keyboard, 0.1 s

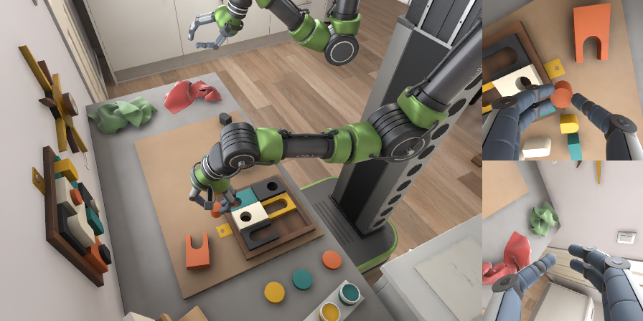R -144 459 897, -87 50 1, -50 -87 1, 17, tips 0 -17 145, 12 16 146, -12 17 147. L -75 661 420, 2 100 -1, -100 2 7, 22, tips 0 20 144, 12 -19 146, -12 -19 146. Base. Camera 1542, -1 76 65, 100 1 0

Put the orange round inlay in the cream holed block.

R> x1 L> d15 f6 w1 x15
